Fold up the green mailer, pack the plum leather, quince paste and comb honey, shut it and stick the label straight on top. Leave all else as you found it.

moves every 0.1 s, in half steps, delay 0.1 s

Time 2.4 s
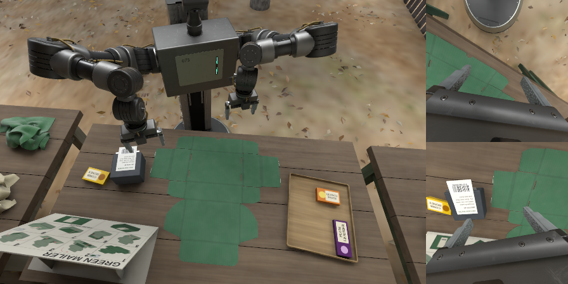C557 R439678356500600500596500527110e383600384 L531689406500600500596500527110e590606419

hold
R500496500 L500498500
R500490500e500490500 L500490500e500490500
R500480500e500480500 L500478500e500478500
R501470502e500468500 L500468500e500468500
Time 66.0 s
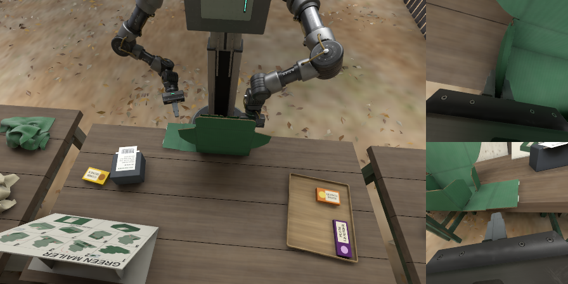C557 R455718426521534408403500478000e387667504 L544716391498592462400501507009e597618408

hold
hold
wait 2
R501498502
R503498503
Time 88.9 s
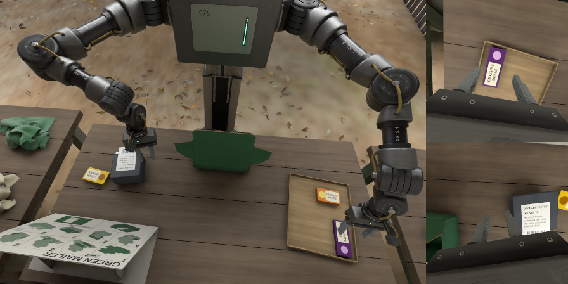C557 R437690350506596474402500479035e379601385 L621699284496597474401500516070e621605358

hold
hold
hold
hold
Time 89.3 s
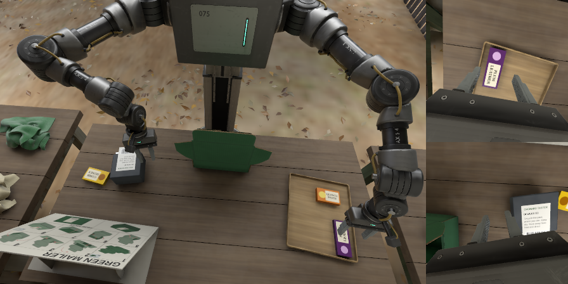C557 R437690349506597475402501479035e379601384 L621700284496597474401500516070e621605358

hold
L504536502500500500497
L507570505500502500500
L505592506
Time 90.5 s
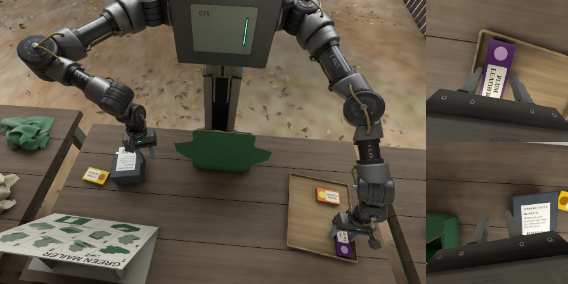C557 R437690349506597474402501479035e379601384 L622720285496597475401500517061e612623357

L500500500500500500497
hold
L500500500500500500497
hold
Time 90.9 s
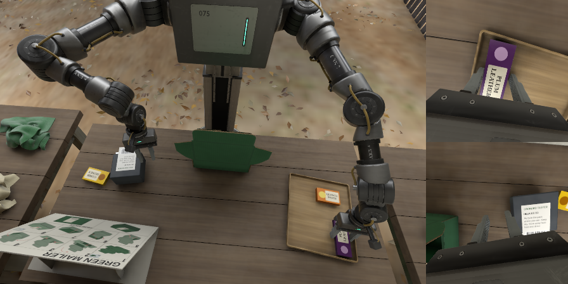C557 R437690349506597475402501479035e379601384 L622720284496597475401500517055e612623357

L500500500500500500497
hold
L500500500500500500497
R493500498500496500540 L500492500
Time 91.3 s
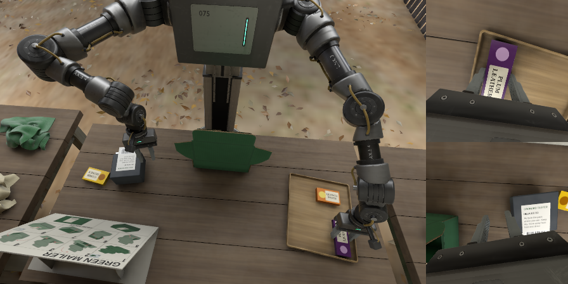C557 R437690349506597475402501479035e379601384 L622720284496597475401500517050e612623357

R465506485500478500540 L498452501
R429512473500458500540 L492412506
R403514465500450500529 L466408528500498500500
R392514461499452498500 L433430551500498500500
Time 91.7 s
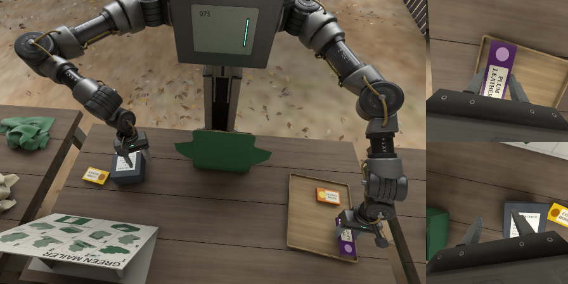C557 R428692346510597477408500461070e374602390 L621709285496597475401500516050e618614358

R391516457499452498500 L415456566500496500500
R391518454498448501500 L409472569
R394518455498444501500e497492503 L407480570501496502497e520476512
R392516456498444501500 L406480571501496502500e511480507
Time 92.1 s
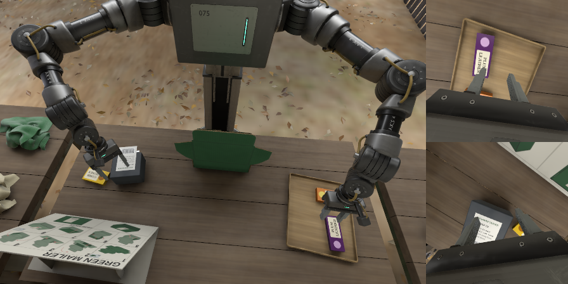C557 R405695337518597481427501432078e367603399 L605700298497597474401500514047e630603364

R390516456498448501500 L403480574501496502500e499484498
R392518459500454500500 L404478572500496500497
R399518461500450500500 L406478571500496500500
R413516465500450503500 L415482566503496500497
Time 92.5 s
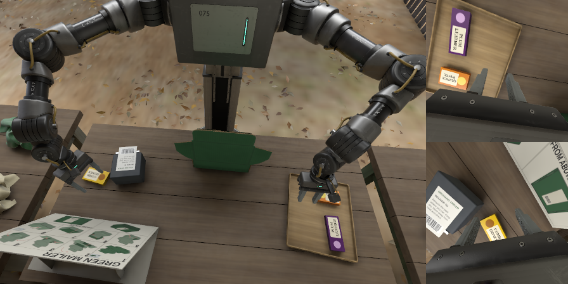C557 R383699329525596489456501410078e371602394 L585695313498596473401500511041e631600364

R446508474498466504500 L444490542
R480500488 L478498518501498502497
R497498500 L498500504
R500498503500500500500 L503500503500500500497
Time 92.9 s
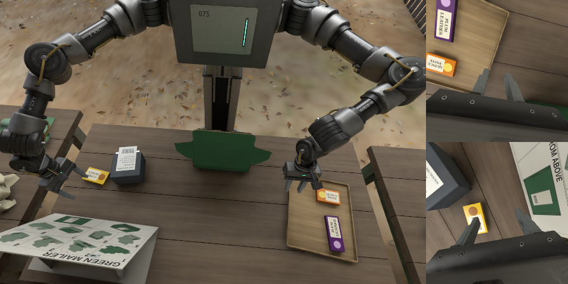C557 R373700325525597494475500403078e380605383 L576694321498597474400500509035e627599361

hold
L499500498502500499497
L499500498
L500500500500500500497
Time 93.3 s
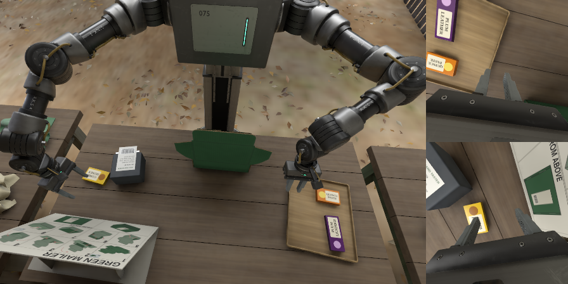C557 R373700325525597494475500403078e381605383 L576694321498597474400500509029e627599361

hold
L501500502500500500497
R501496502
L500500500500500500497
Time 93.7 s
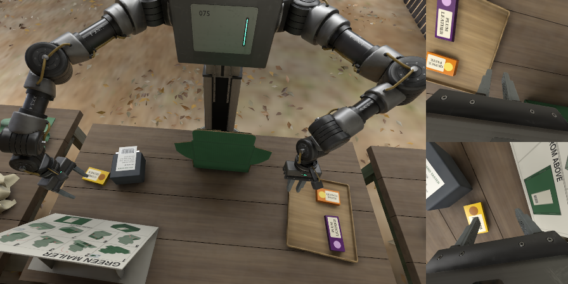C557 R373700325525597494475500403078e381605383 L576694321498597474400500509023e627599361

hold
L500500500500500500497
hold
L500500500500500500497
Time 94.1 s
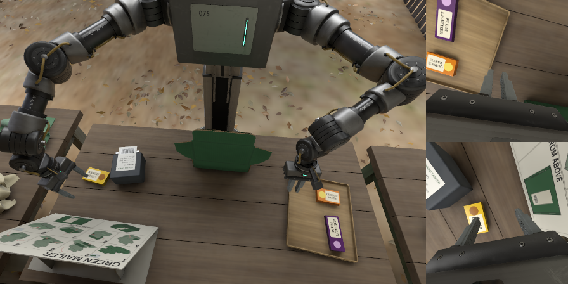C557 R373700325525597494475500403078e380605383 L576694321498597474400500509017e627599361

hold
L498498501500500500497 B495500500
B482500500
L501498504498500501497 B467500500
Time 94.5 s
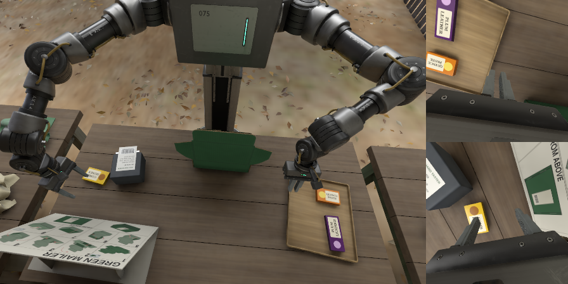C557 R374700326525597494475501403078e380605384 L576694322498597475400500509011e627599362

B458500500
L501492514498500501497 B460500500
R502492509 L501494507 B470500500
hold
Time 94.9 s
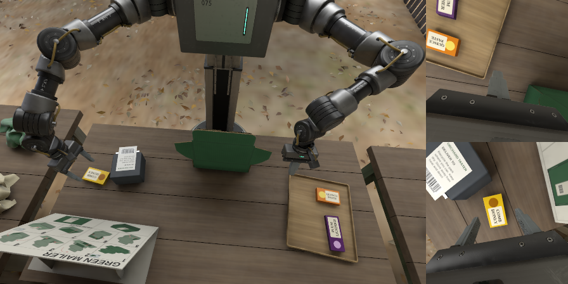C557 R375699345525597493475500403078e382605400 L577693340497596474400500509000e628599377

hold
hold
hold
hold
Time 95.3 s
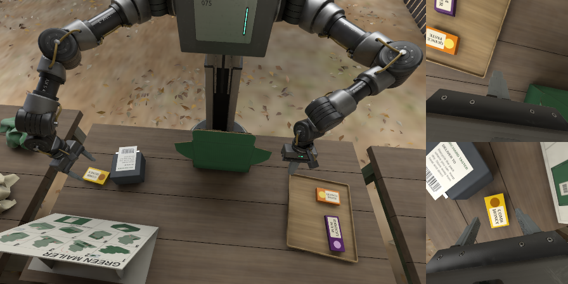C557 R375701343525597494475501403078e382605403 L577695338497597475400500509000e629599380

hold
hold
hold
hold
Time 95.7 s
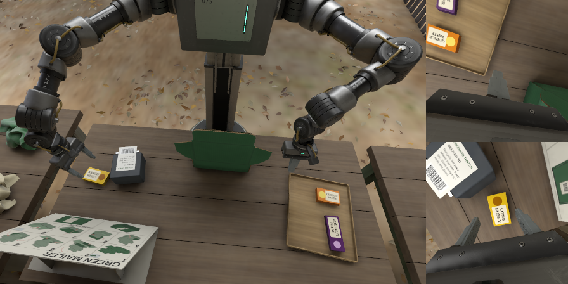C557 R375699345525597493475500403078e382605403 L577693340497597474400500509000e629599381

hold
L499496511
L485498545
L469500579
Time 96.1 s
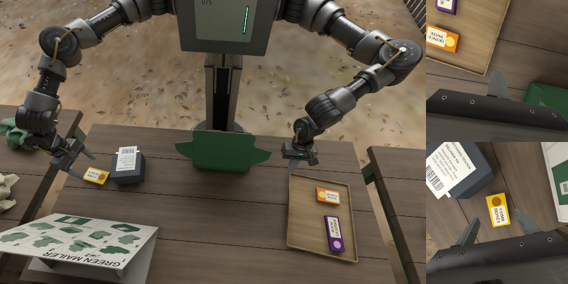C557 R375700345525597494475500403078e382605403 L577693341497597474400500509000e629599380

L455502598
L448500601
L443500598e447500466
L438498592
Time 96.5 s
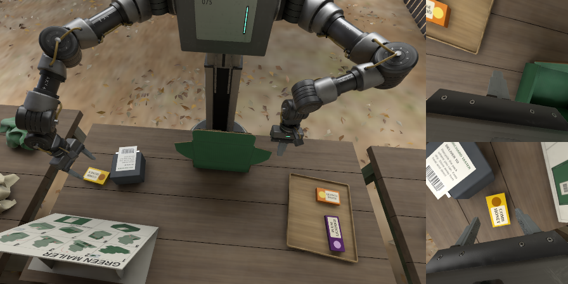C557 R375700344525597494475500403078e382605403 L568694361497597474400500509000e626600379

L424498582e386486445
L415500566e359480444
L403500530e358482455
L396500502e367486469
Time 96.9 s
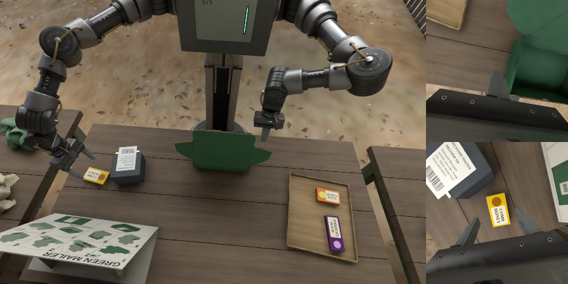C557 R375700344525597494475500403078e382605403 L552693376497597474400500509000e604598369

L393498494e366472480
L403498504500500500500e376478490
L435496506e419490496
Le474502500
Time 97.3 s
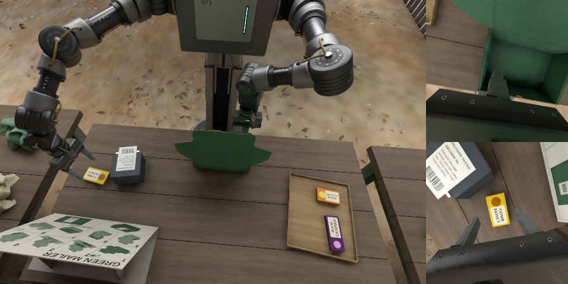C557 R375700344525597494475500403078e382604403 L532693376498597474400500509000e577593365

L500500500
hold
hold
hold
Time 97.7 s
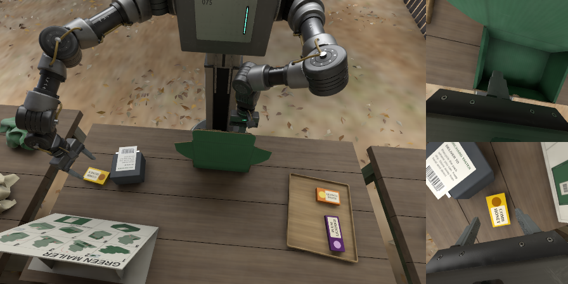C557 R375700344525597494475500403078e382605403 L531693377498597474400500509000e574594365

hold
L497498500
L500498500
hold
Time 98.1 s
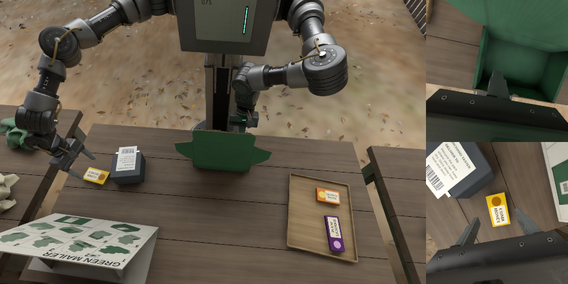C557 R375700344525597494475500403078e382605403 L530693377498597474400500509000e574594365

hold
hold
R501504546 L540502470500500500540
R504504584 L582506442500502500540
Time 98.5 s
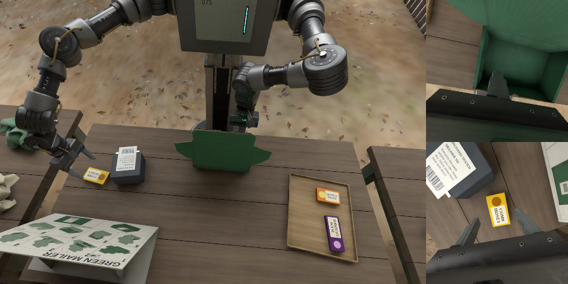C557 R375700345525597494475500403078e382605403 L531693376498597474400500509000e574594365

R504498572 L609508435500500500540
R507494531 L616508443500500500540e641498528
L614510441500500500540
L612512435500502500535
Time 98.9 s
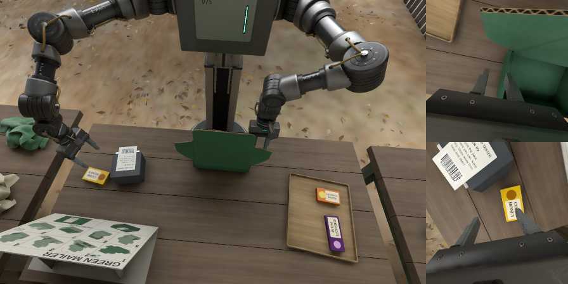C557 R376700356525597493475500403078e371602415 L552694363498597474400500509042e600594368

R499504498500500500500 L604510431
L596506425
R500498503 L590504417
L589504410e541496526
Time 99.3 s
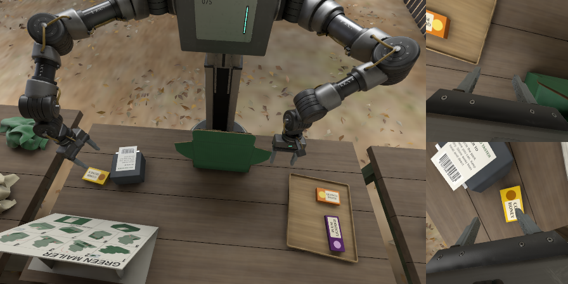C557 R376700356525597493475500403078e371602415 L573697348498597475401500510070e623595377

L587506407
L583504405499502498500e519514511
L583504405e512524506
L582504408
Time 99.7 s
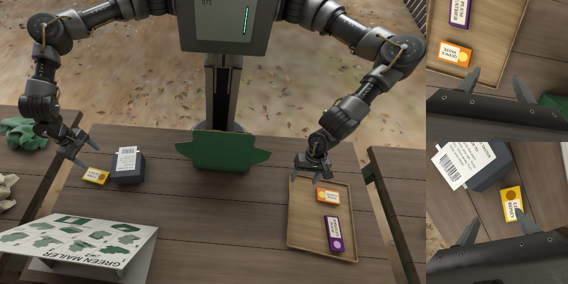C557 R376700356525597493475500403078e371602415 L591698329498597475401500511070e630596381

L584506407
L582504408
L586506412500502500500
L584506419
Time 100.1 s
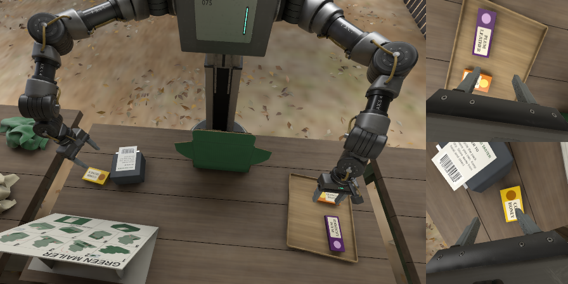C557 R376700356525597493475500403078e371602415 L608699309497597475401500511070e627600379

L554504449
L521500478
hold
hold
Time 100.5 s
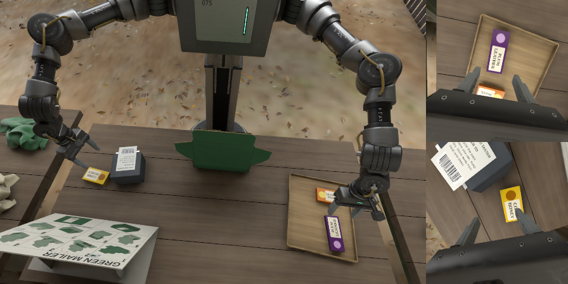C557 R376700356525597493475500403078e371602415 L618699300497597475401500512070e619605375

hold
hold
hold
R499502498 L500502500
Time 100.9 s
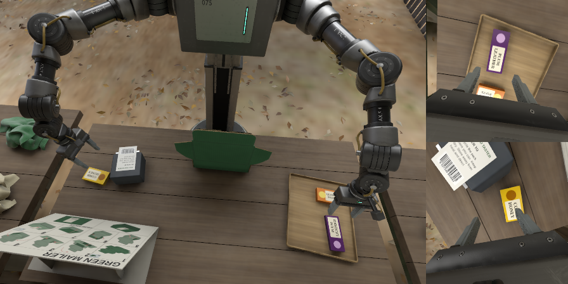C557 R376700356525597493475500403078e371602415 L617699300497597475401500512070e619605375

hold
hold
hold
B503500500
B514500500
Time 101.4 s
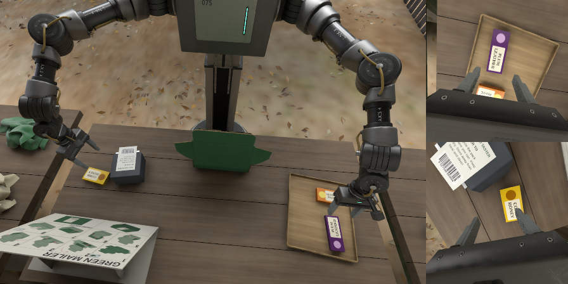C557 R376701356525597493475500403078e371602415 L617700300497597475401500512070e619605375

B526500500
L499506493500500500500 B531500500
B525500500
hold
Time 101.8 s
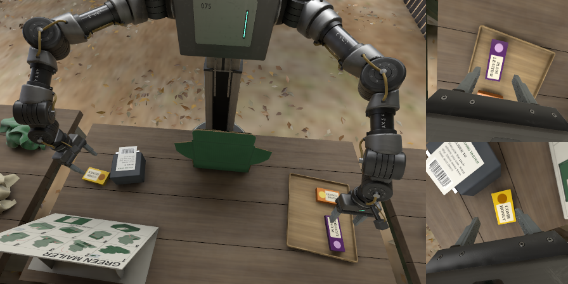C557 R375700347525597493475500403078e370602406 L617699292497597474401500512070e618605366

hold
L502486519
R502490519
hold
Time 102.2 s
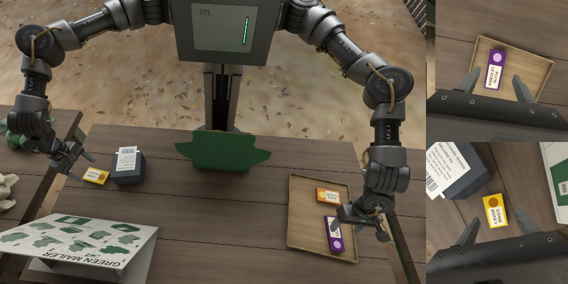C557 R375701343525597494475500403078e369602404 L616700287497597474401500512070e620604364

hold
hold
hold
hold
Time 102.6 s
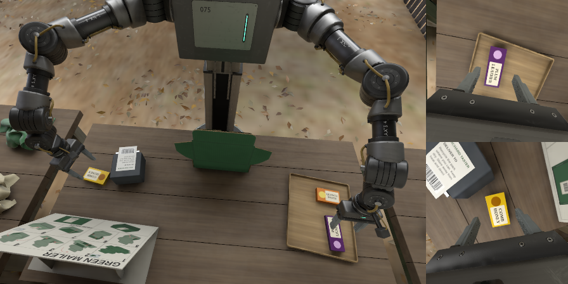C557 R375701343525597494475500403078e370602403 L616700288497597474401500512070e618605363

hold
L503530503500498500496
L502570499
L502592499
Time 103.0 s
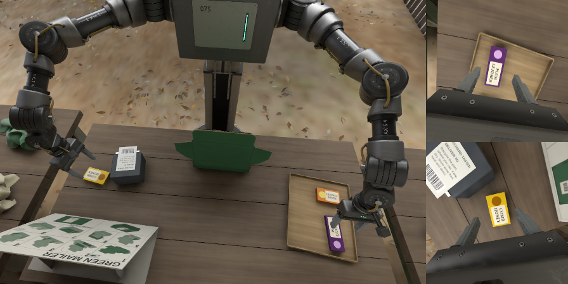C557 R375700345525597493475500403078e370602403 L617701289497596474401500511070e617607363

L503582500
L503556503
L501528504498498501497
L500510500
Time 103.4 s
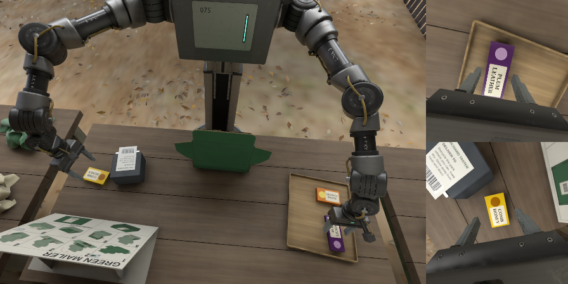C557 R375701344525597493475500403078e370602403 L617717289497597475401500511066e610620362

L500506500500500500497
hold
L500500500500500500497
hold
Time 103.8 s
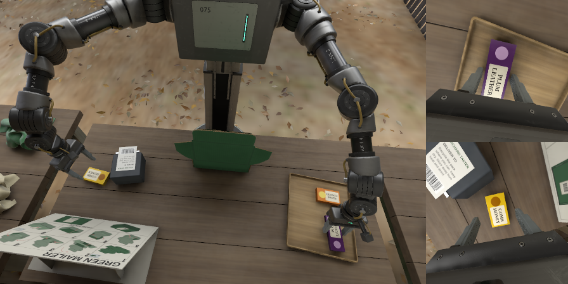C557 R375701344525597493475500403078e370602403 L617719289497597474401500511060e609622363

L500498500500500500497
hold
L500500500500500500497
hold
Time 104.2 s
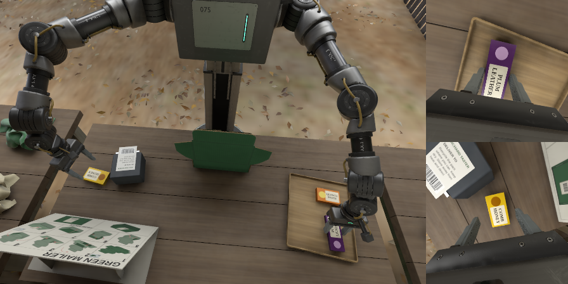C557 R375701344525597493475500403078e370602403 L617719289497597474401500511054e609622362

L500500500500500500497
hold
L500500500500500500497
hold
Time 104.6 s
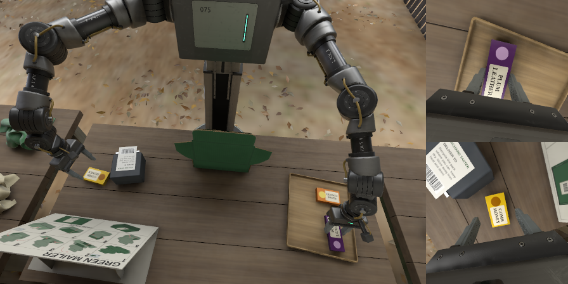C557 R375701344525597493475500403078e370602403 L617719289497597474401500511050e609622362

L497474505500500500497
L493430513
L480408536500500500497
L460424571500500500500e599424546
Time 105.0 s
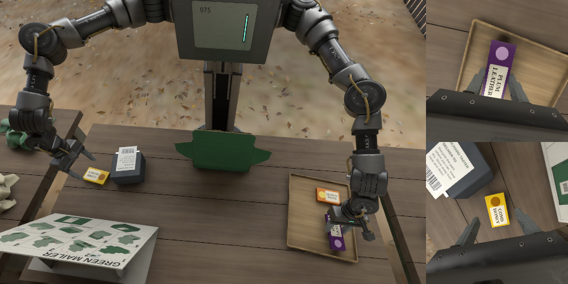C557 R375701344525597494475500403078e370602403 L616713290497597474401500511049e614615363

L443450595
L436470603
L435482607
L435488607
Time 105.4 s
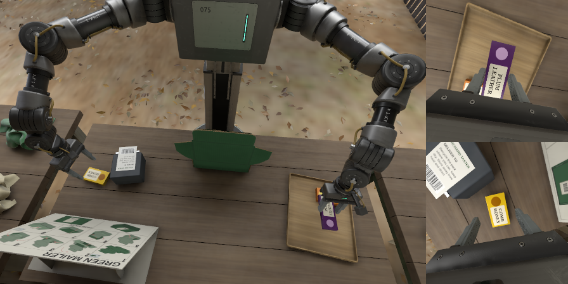C557 R375700344525597493475500403078e370602403 L606701307498596474401500510050e632603372

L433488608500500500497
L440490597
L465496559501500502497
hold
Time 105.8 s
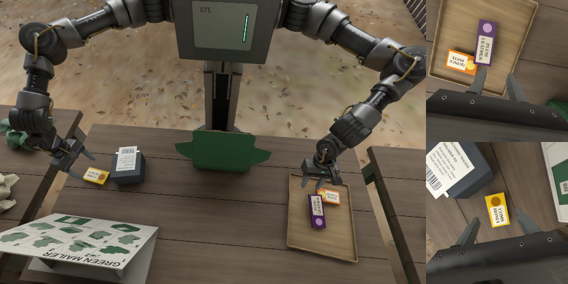C557 R375701344525597493475500403078e370602403 L594699328498596473401501511044e639602377

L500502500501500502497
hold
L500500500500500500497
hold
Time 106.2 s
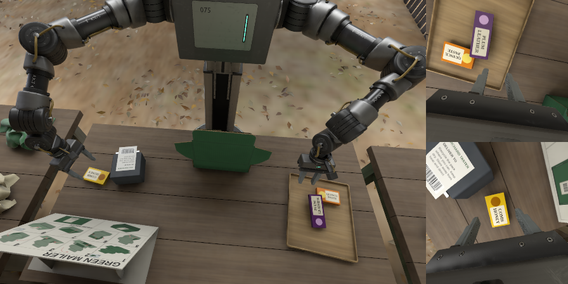C557 R375701344525597493475500403078e370602403 L592699330497596474401500511038e639602378

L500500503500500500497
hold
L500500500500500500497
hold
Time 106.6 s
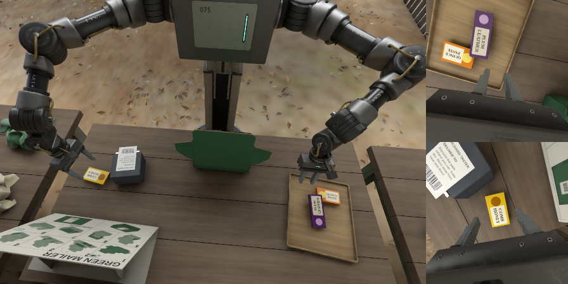C557 R375701344525597493475500403078e370602403 L592699331497596474401500511032e639602378

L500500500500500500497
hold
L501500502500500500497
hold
